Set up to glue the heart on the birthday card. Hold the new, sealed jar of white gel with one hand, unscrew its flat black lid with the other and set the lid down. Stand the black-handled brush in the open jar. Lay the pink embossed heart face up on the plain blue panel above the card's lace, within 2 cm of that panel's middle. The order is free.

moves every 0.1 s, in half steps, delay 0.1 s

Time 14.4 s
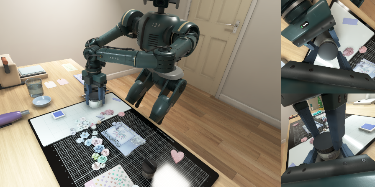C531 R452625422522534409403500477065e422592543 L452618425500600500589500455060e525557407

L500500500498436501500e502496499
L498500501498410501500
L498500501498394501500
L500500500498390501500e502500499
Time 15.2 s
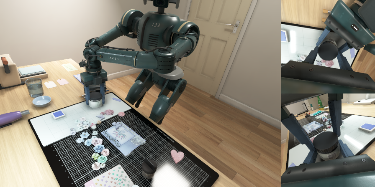C531 R452625422522534408403500477065e422592543 L452618425500600501565499576060e525558407

L497500499498390501500
L497500499498392501500e500498500
L499500498498392501500
L499500498498390501500
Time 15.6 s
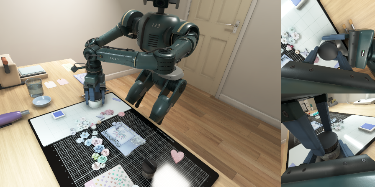C531 R452625422522534408403500477065e422593543 L452618425500600501492499600060e525558407

L499500498498392501500
L499500498497392499500e496496501
L499500498497390499500
L499500498498390501500
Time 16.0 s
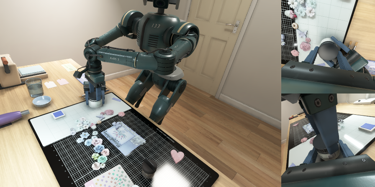C531 R452625422522534409403501477065e422593543 L452618425500600501423500564060e525558407

L499500498498390501500
L499500498498390501500e496500501
L499500498499390498500
L499500498500394500500
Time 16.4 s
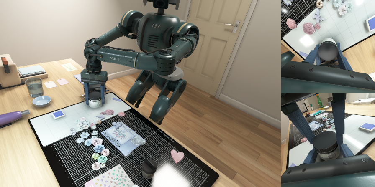C531 R452625422522534409403501477065e422592543 L452617425500600500401500489060e525559407

L499500498498408501500
L500500500498428501500
L500494500500460500500
L500488500500486500500
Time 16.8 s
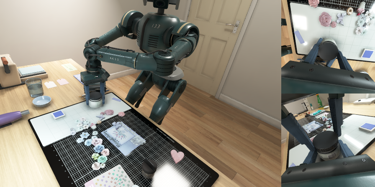C531 R453625422522535409403500477065e422593543 L452617425500600500425500434060e525560407

hold
L500496500
hold
hold
L503476497500502500500e505480496
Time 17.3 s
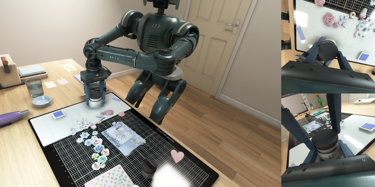C531 R453625422522535409403500477065e422593543 L452616425500600500427500432060e525560407

R500500500500500500520 L514456491500506500500
L543460472500518500500
L572482452502530499500
R500500500 L589496439502536499500
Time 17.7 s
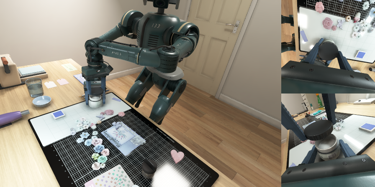C531 R453625422522534409403500476079e422592543 L458609421500600499421499439060e534556403

R499498503 L595506437500538500500
R495490517 L593512438499540498500
R490480533 L592514436501540497500e597494485
R485470554 L590512437501538497500
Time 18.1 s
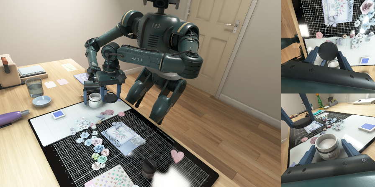C531 R452623425522535409403500477085e420591547 L478610407500600500407500464060e555556397

R481462568502504499489 L592512436500538500500
R483472565511520496500e503512569 L595512437500540500500
R486484556521536493481e523538549 L595512437500540500500
R485496543527546493500e530546519 L592512436499540498500
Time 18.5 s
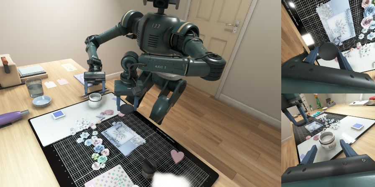C531 R449617438514539409401503486069e420593560 L498613394499600500400500492060e575556398

R485502535529550492485e527540493 L592514436499540498500
R489502529529550492500 L589524439500534500500
R492502530529550492486 L584538443500528500500
R494504532531550491500 L568554453500518500500
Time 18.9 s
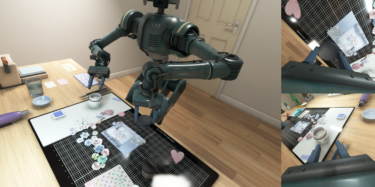C531 R446617446486557419403508523045e425600556 L517617380499600500402499518060e590556402

R492504532530550489486 L548560466
R494506532529548492500e514504438 L529548479499502498500
R497510533529546492489e501484436 L517530488
R496520531527544493500e491470444 L507516495
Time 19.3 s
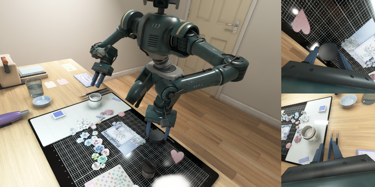C531 R445618453465573442418506557022e428601544 L526628374500600500403500524060e593558403

R497530527523538494500e489468455 L502508499500500500516
R498534518514522497500e490476476
R499532509508510499500e488482491
R499520503e493488498
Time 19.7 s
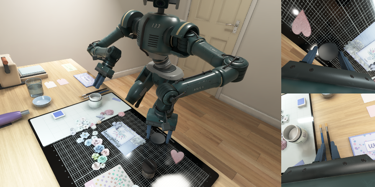C531 R444624458457581461433500574018e426596538 L527629373500600500403500524076e593558403

hold
hold
hold
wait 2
L503476497
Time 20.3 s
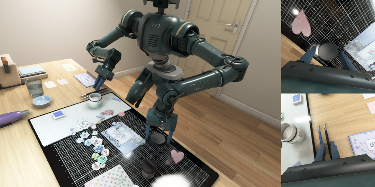C531 R444625458457582462434500575018e425595538 L527629373500600500403500524076e593558403

L512454487500500500495
L539456459500502500500
L564474433500504500496
L569494425
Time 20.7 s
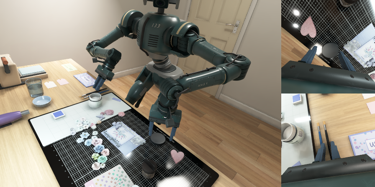C531 R444625458457582462434500575018e425595538 L532622368500600500403500525068e597556405

L564508433500502500500
L542522456
L522530478500502500500
L506522492
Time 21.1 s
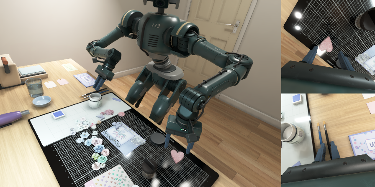C531 R444625458457582462434500575018e425595538 L543624356500600500404500527067e597557405

hold
L500500500
hold
hold
R500504500
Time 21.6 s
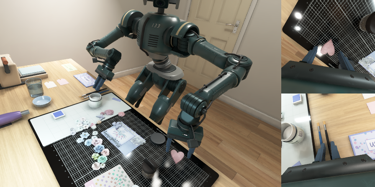C531 R444625458457582462434500575018e425595538 L544626355500600500404500527067e597557405

R500510500e494494502
R497512499e490488501
R497512499500498500500e490488501
R499512498e492490501
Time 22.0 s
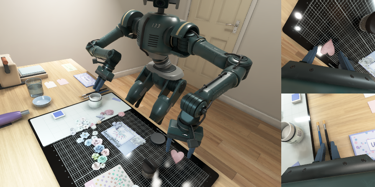C531 R444627457457582462433500575018e424593538 L544626355500600500404500527067e597557405

R500510500e494490500 L500500500
R500508500e493488498
R500510500e493488498
R500510500e494492500
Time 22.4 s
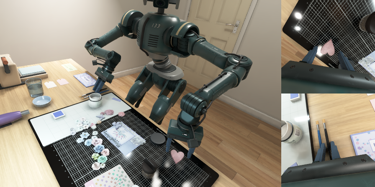C531 R444629457457582462433500574018e423591538 L544626355500600500404500527067e597557405

R500500500e503506503
hold
hold
hold
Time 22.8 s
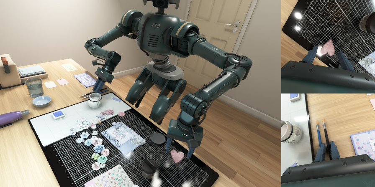C531 R444629457457582462433500574018e423592538 L544626355500600500404500527067e597557405

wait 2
L500502500
Re493490498 L501506504
L502508506
L502508506
